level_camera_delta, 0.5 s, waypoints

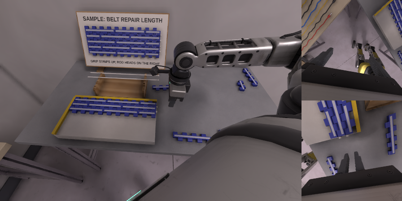R 85 400 318, -6 100 0, 8 0 100, 17. L -376 112 -38, 0 100 0, 85 0 53, 110. Base. Head -32 51. Camera 483, 0 78 63, 100 0 0

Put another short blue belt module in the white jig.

R616497512501500513506 L500500500 B500500500 E501500
